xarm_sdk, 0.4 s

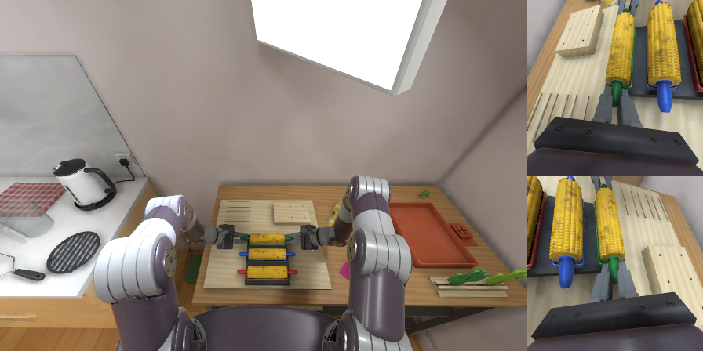R 455 -109 57, 28 71 -65, 91 1 41, 16. L 454 93 57, 29 -71 -65, -91 0 -40, 16. Base. Camera 26 1 854, 72 1 -69, 1 -100 0
right.set_servo_cartesian([454.8, -109.2, 57.4, 147.9, -40.2, 112.6])
right.set_gripper_position(141)
left.set_servo_cartesian([453.6, 93.5, 57.4, -148.0, -40.2, -112.0])
left.set_gripper_position(141)
base.move(0.0, 0.0, 0.0)

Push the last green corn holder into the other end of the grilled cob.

right.set_servo_cartesian([454.8, -109.9, 57.4, 147.3, -40.1, 112.9])
right.set_gripper_position(303)
left.set_servo_cartesian([453.6, 93.7, 57.5, -148.0, -40.2, -112.0])
left.set_gripper_position(303)
